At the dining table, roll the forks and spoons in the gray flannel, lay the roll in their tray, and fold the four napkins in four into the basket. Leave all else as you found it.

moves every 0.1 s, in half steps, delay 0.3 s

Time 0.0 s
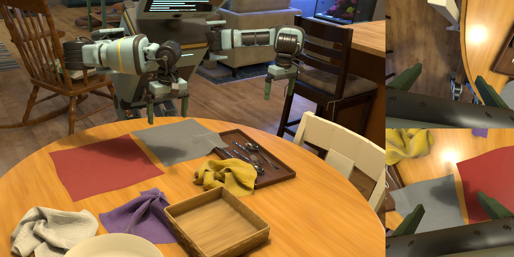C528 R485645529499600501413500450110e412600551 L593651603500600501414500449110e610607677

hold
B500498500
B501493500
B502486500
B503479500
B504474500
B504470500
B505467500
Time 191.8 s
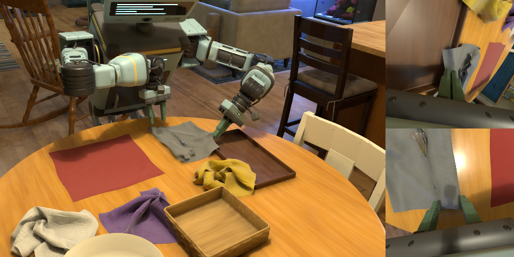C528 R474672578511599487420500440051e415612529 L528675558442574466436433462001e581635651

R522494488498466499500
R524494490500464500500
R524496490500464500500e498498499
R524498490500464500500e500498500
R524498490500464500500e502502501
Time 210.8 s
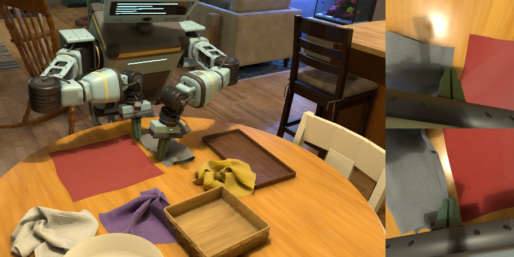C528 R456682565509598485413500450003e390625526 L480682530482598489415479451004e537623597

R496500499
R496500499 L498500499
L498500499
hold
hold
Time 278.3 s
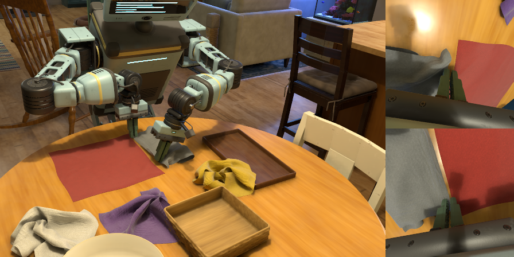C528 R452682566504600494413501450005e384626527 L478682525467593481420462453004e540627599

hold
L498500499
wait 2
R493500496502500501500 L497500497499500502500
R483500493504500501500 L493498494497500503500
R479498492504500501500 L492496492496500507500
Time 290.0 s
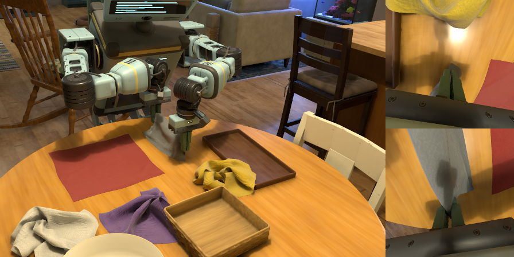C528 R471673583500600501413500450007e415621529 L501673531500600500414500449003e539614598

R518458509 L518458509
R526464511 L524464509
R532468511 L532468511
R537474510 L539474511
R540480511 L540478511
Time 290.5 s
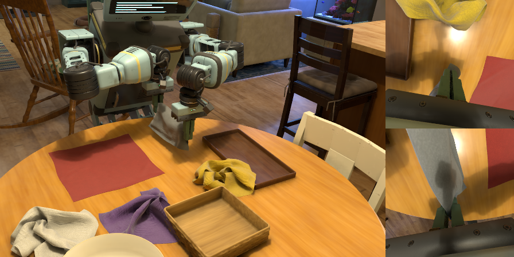C528 R474662584500600501413500450007e418614530 L504662532500600500414500449003e541608600

R542486514 L542486512
R544490514 L544490512e531492521
R546492513 L544494512e530494521
R547494511 L545496510e527494524
R545496510 L545496510500502500500
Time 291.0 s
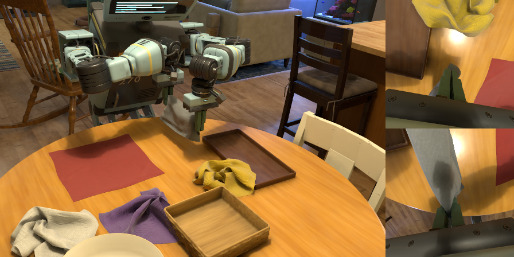C528 R484656587500600501413500450007e428610534 L514656535500600500414500449003e548606604

R543496510 L543496510
R537498508 L537498508
R531498507 L531500507
R524498505 L524498505
R517498505 L517498505
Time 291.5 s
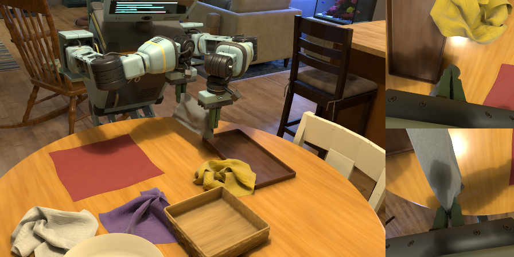C528 R495655590500600501413500450007e438609540 L525655538500600500414500450003e555605610

R510500503
hold
L501500498
hold
L500500500
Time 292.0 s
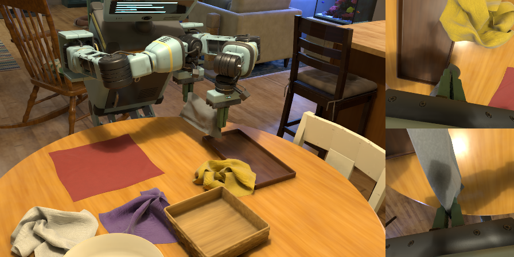C528 R502655592500600501413500450007e442609543 L532655540500600500414500450003e558605612

hold
hold
hold
hold
B501501500
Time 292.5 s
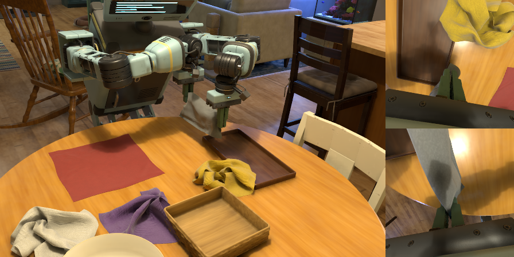C528 R502655592500600501413500450007e442609543 L532655540500600500414500450003e558605612

B502502500
hold
B502502500
B502502500
B503502500
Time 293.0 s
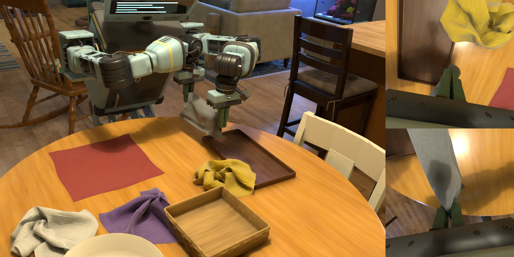C528 R502655592500600501413500450007e443609543 L532655540500600500414500450003e558605612

B503502500
B503503500
B503503500
B503503500
B503503500
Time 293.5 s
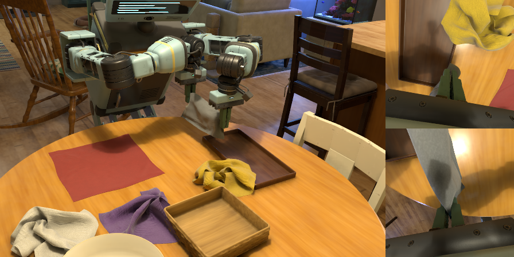C528 R504655591500600501413500450007e444609542 L534655539500600500414500450003e560605612

B504503500
B504504500
B504504500
B504504500
B504503500
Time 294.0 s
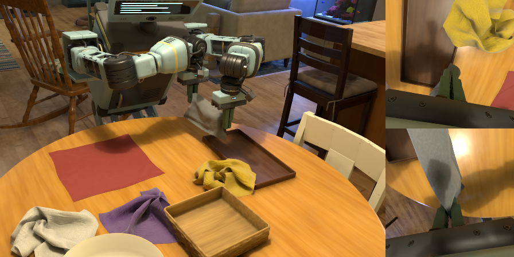C528 R506655590500600501413500450007e446609541 L536655538500600500414500450003e562605611

B504503500
B504504500
B504504500
B504504500
B504504500
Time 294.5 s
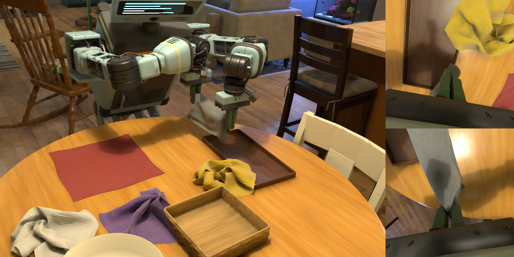C528 R509655590500600501413500450007e449609540 L539655538500600500414500450003e565605610

B504503500
B504503500
B503503500
B503503500
B503503500
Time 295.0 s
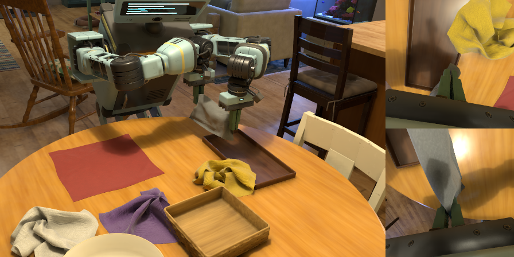C528 R512655589500600501413500450007e452609540 L542655537500600500414500450003e568605609

B503503500
B503503500
B503502500
B502502500
B502502500
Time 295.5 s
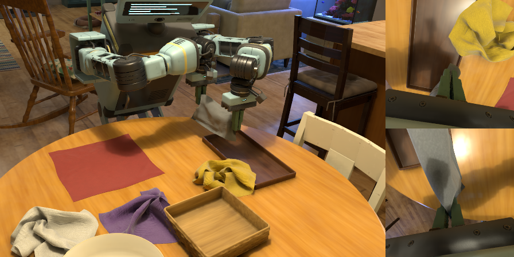C528 R514655588500600501413500450007e454609539 L544655536500600500414500450003e570605609

hold
hold
B501501500
hold
hold
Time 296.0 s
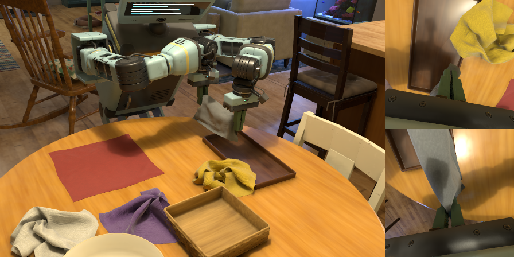C528 R515655588500600501413500450007e456609538 L545655536500600500414500450003e571605608

hold
hold
B501501500
hold
B502501500
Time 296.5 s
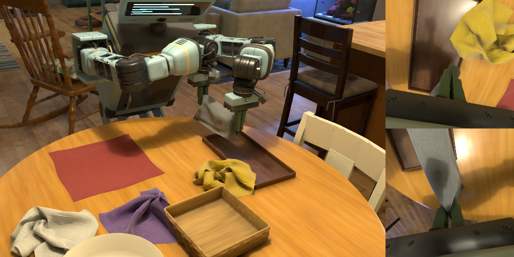C528 R516655588500600501413500450007e456609538 L546655536500600500414500450003e572605608

B502501500
B502502500
B502502500
B502503500
B503503500
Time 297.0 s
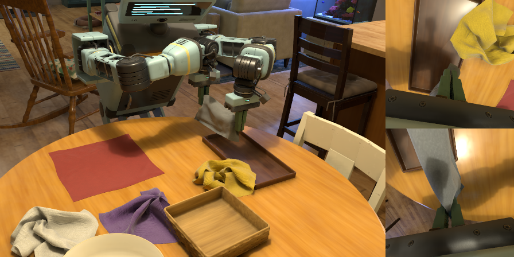C528 R516655587500600501413500450007e457609538 L546655535500600500414500450003e572605608

B503503500
B503502500
B503503500
B504503500
B504504500
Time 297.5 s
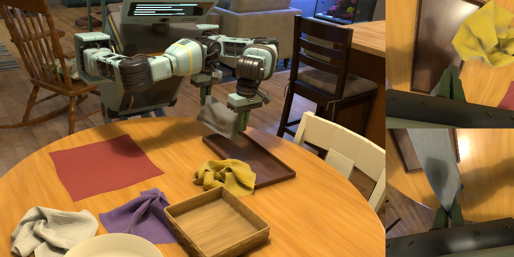C528 R519655587500600501413500450007e459609538 L549655535500600500414500450003e574605607

B504504500
B504504500
B504503500
B504503500
B504504500
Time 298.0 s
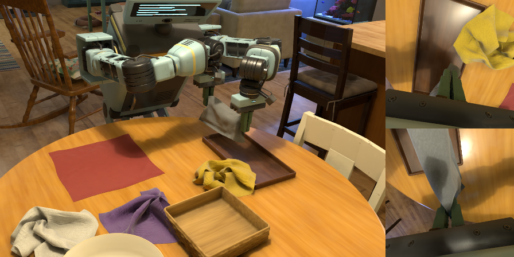C528 R521655586500600501413500450007e461609537 L551655534500600500414500450003e577605606

B504504500
B504504500
B504503500
B504503500
B503503500
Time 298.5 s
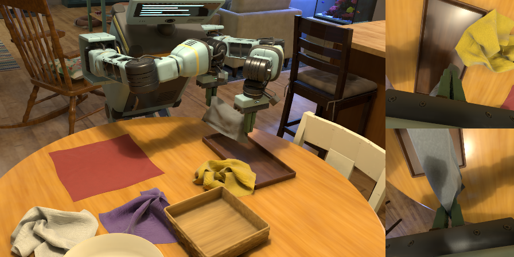C528 R524655585500600501413500450007e464609536 L554655533500600500414500450003e580605605

B503504500
B503503500
B503503500
B503503500
B503503500
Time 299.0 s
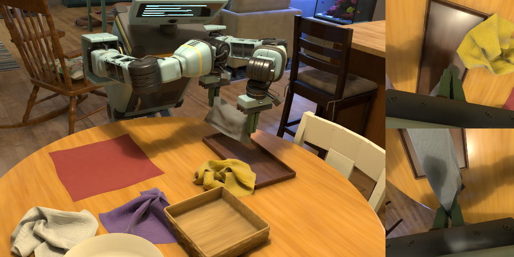C528 R526655584500600501413500450007e467609535 L556655532500600500414500450003e582605605

B503502500
hold
B502501500
B502502500
hold
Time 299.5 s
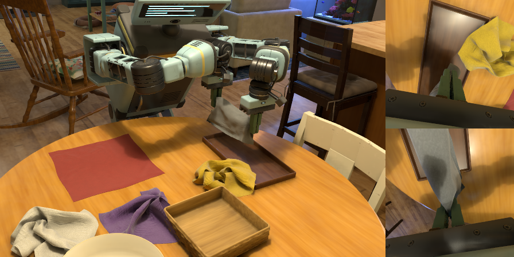C528 R528655584500600501413500450007e469609535 L558655532500600500414500450003e584605604

hold
hold
hold
hold
B501501500
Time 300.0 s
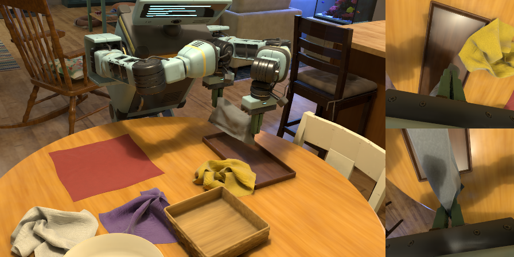C528 R529655583500600501413500450007e470609534 L559655531500600500414500450003e585605604

hold
B502502500
hold
B502502500
B502502500
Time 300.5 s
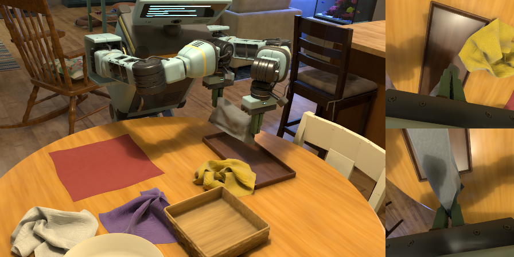C528 R529655583500600501413500450007e470609534 L559655531500600500414500450003e585605604

B503502500
B503503500
B503503500
B503503500
B504503500
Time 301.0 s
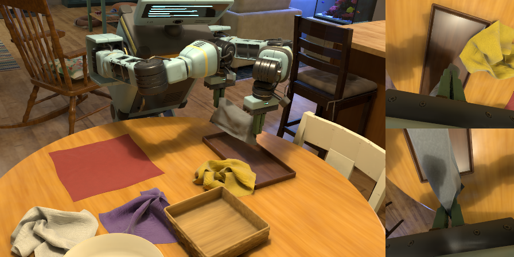C528 R531655583500600501413500450007e471609534 L561655531500600500414500450003e587605603

B504504500
B504504500
B504504500
B504503500
B504503500
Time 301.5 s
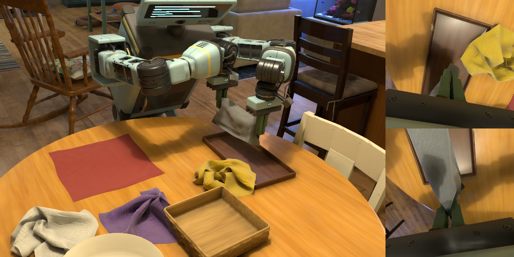C528 R534655582500600501413500450007e474609533 L564655530500600500414500450003e589605602

B504504500
B504504500
B504504500
B504503500
B503503500
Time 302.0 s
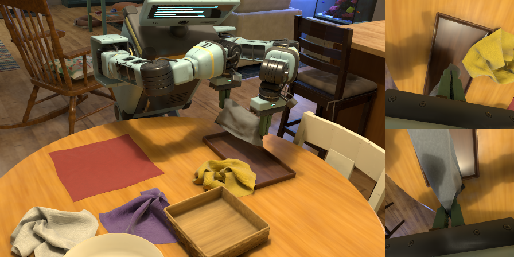C528 R536655581500600501413500450007e477609532 L566655529500600500414500450003e592605602

B503503500
B503503500
B503502500
B503502500
B502502500
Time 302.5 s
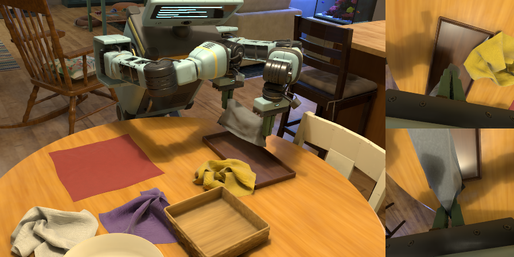C528 R539655580500600501413500450007e479609531 L569655528500600500414500450003e595605601

B502502500
hold
B501501500
hold
hold
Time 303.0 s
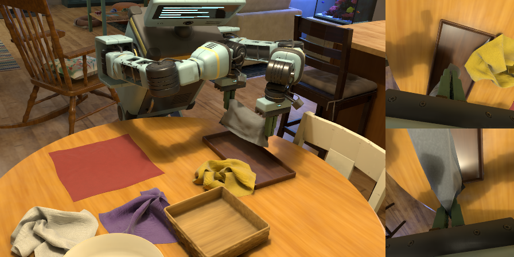C528 R540655580500600501413500450007e481609531 L570655528500600500414500450003e596605600

hold
hold
R509500498 L509500498
R519500499 L519502499
R530502498 L530504498
R534504497 L534506497
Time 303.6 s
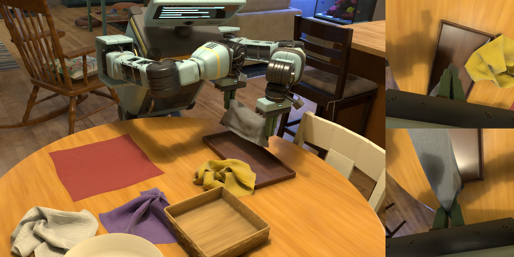C528 R541655580500600501413500450007e481609531 L571655528500600500414500450003e597605600

R536508498 L535508495
R535510495 L533512495
R533512493 L531514492
R531516492 L530516490
R527520491 L527520491
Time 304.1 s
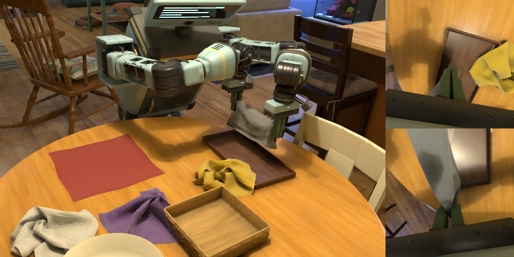C528 R548656579500600501413500450007e485610534 L578656527500600500414500450003e598606601

R525524492 L526524491
R521528493 L521528493
R514530494 L512532493
R504532495 L502534494
R495532495 L493532494
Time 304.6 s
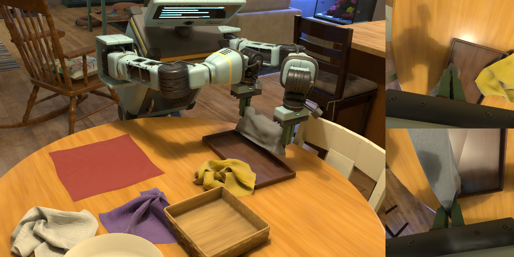C528 R556661577500600501413500450007e489612537 L586661525500600500414500450003e598610601

R484526491499500496500 L484526491501500498500
R477520487502500494500e474508476 L477520487501500496500e481500480
R473514484504498495500 L471516484504500495500
R473512486504498495500 L473512484504500495500
R477512487502500494500 L477512487
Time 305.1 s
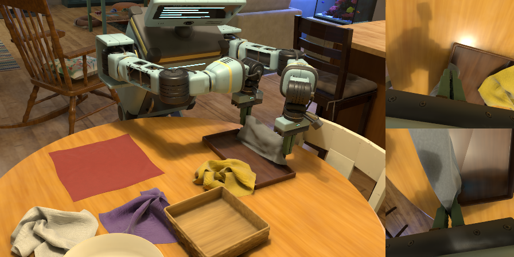C528 R556669575501600500413501450007e489617536 L586669523501600500414501450003e597614599

R480512490502500494500 L482510491501500496500
R486508492 L486508492501500496500
R490506493502500499500 L490508493501500496500
hold
R498500499501500498500
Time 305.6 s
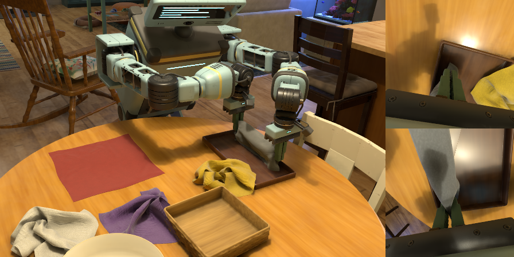C528 R550673572505600503414506450007e481620529 L579673520505600503414505450003e591615594

L500498500
hold
hold
hold
hold
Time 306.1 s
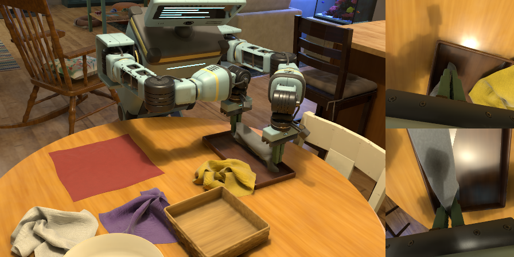C528 R548674571506600504414507450007e479621528 L578674519506600503414507450003e589615593

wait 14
L500500500
hold
hold
hold
hold
hold
hold
hold
hold
hold
hold
hold
hold
R496502499 L497502497502500499500
R491506495501500496500 L491506495
R488510492502500494500 L486510492501500496500
R484512491504498495500 L484512491502500494500
R484514491504498495500 L484514491504500495500
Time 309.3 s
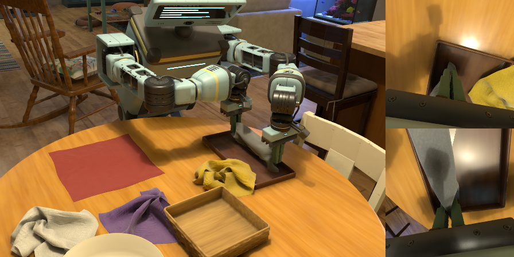C528 R548674571506600504414507450007e478621528 L578674519506600504414507450003e588615592

R484514491502500494500 L484516491504500495500
R486514492502500494500 L486516492
R488514492 L486516492501500496500
R489514495503500497500 L490514493501500496500
R491512495 L489512495
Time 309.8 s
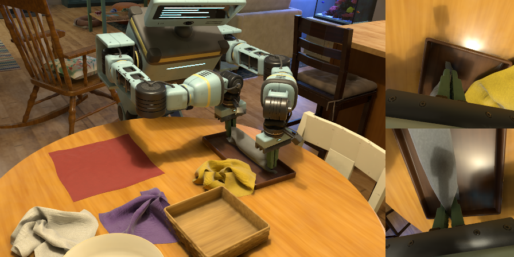C528 R543678568511599506414513450007e472624524 L573678516511599506414513450003e583617589

R493508496501500496500 L493508496501500498500
R495506496 L495506496502500499500
hold
hold
L500502500
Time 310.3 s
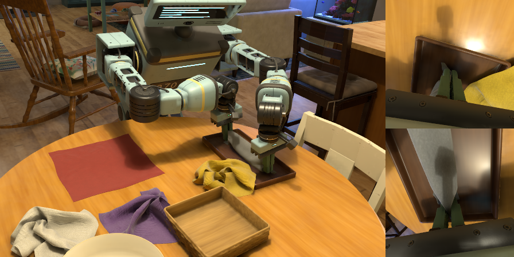C528 R541681567514599508414516451007e468627522 L571681515513599507415515450003e579619586

hold
R500500500500500500540 L500502500500500500540
R500500500499500502540 L500500500500500500540
R500500500499500502540 L500500500498500501540
R500502500497500503536 L500500500497500503538
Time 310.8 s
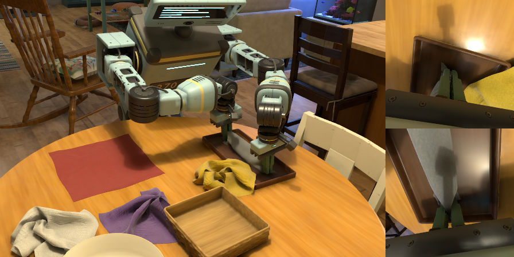C528 R541681566514599508414516451007e467627522 L571682514513599508415516450003e577619586

R500502500497500503500e508486502 L500500500496500505500
R502500501499498504500e508486502 L500502500
R500500500499500504500e509498505 L500502500499500504500
Re505502504
R500500500499500502500 L500500500499500502500
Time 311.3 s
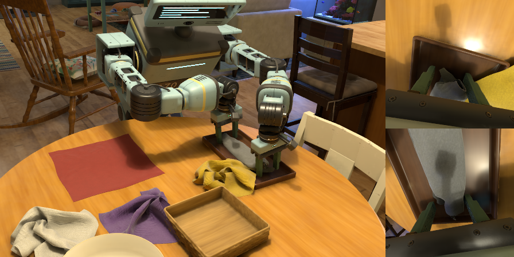C528 R541682566511599506414513450060e468626522 L571682514511599506414512450060e579620586

hold
hold
hold
R500488500498500501500 L500486500499500502500
R500474500 L500472500497500503500
